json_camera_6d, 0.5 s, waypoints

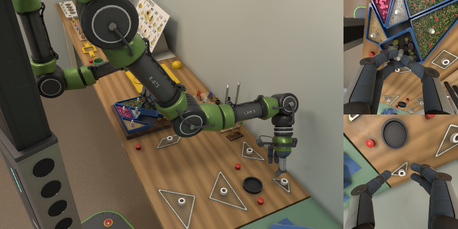R 368 182 1169, 2 76 65, -2 -65 76, 40, tips 0 -29 146, 12 28 147, -12 28 146. L -84 -58 1423, -7 85 52, 73 -31 61, 0, tips 0 8 144, 12 -13 147, -12 0 144. Base. Camera 1774, 0 -78 -62
{"right": {"position": [0.368, 0.182, 1.169], "rotation": [-1.000, 0.030, 0.003, -0.017, -0.654, 0.756], "gripper": 0.040, "thumb": [0.000, -0.029, 0.146], "index": [0.012, 0.028, 0.147], "middle": [-0.012, 0.028, 0.146]}, "left": {"position": [-0.084, -0.058, 1.423], "rotation": [-0.682, -0.421, 0.598, 0.728, -0.309, 0.613], "gripper": 0.000, "thumb": [0.000, 0.008, 0.144], "index": [0.012, -0.013, 0.147], "middle": [-0.012, 0.000, 0.144]}, "base": [0.000, 0.000, 0.000]}

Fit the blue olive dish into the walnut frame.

{"right": {"position": [0.400, 0.184, 1.171], "rotation": [-0.747, 0.436, -0.502, -0.664, -0.493, 0.561], "gripper": 0.040, "thumb": [0.000, -0.029, 0.146], "index": [0.012, 0.028, 0.147], "middle": [-0.012, 0.028, 0.146]}, "left": {"position": [-0.101, -0.043, 1.440], "rotation": [-0.648, -0.445, 0.617, 0.756, -0.282, 0.591], "gripper": 0.000, "thumb": [0.000, -0.001, 0.140], "index": [0.012, -0.001, 0.142], "middle": [-0.012, 0.006, 0.142]}, "base": [0.000, 0.000, 0.000]}
